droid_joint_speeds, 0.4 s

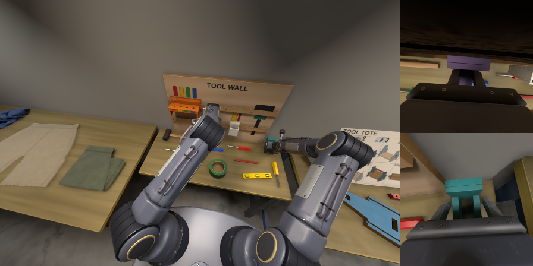R joints 20 58 -3 78 -31 3 6, 655 -369 791, 57 -3 -82, -5 -100 0, 78. L joints -38 76 -51 59 34 50 -1, 663 39 881, 26 0 -97, -1 -100 0, 27. Torso joints 536. Base. Camera 51 12 1547, 64 11 -76, 17 -99 0

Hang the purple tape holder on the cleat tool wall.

[0.01, 0.00, 0.01, 0.00, 0.00, 0.01, 0.00, 0.75, 0.00, 0.00, 0.00, 0.00, 0.00, 0.00, 0.00, 0.65, 0.000, 0.000, 0.000, 0.000]
